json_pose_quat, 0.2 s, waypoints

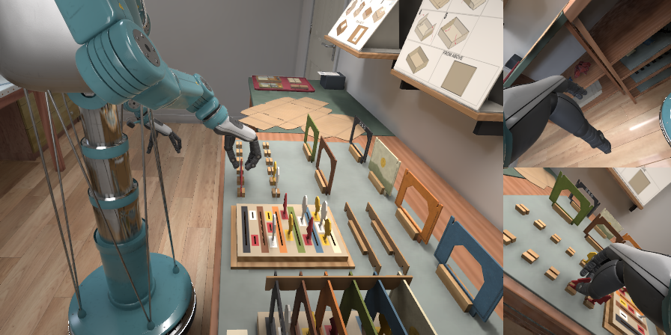R 367 -184 911, 6 -1 -100, 98 -17 6, 15, tips 15 32 124, 21 62 126, 4 62 125. L 144 310 718, -1 0 -100, -100 0 1, 96, tips 15 12 123, 21 -106 124, 4 -106 125. Base. Camera 211 -911 1317, 21 85 -49, 98 -21 5
{"right": {"position": [0.367, -0.184, 0.911], "rotation": [0.022, 0.763, 0.646, 0.020], "gripper": 0.015, "thumb": [0.015, 0.032, 0.124], "index": [0.021, 0.062, 0.126], "middle": [0.004, 0.062, 0.125]}, "left": {"position": [0.144, 0.310, 0.718], "rotation": [0.004, 0.707, -0.707, -0.004], "gripper": 0.096, "thumb": [0.015, 0.012, 0.123], "index": [0.021, -0.106, 0.124], "middle": [0.004, -0.106, 0.125]}, "base": [0.000, 0.000, 0.000]}

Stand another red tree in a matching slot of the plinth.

{"right": {"position": [0.367, -0.184, 0.909], "rotation": [0.022, 0.763, 0.645, 0.021]}}
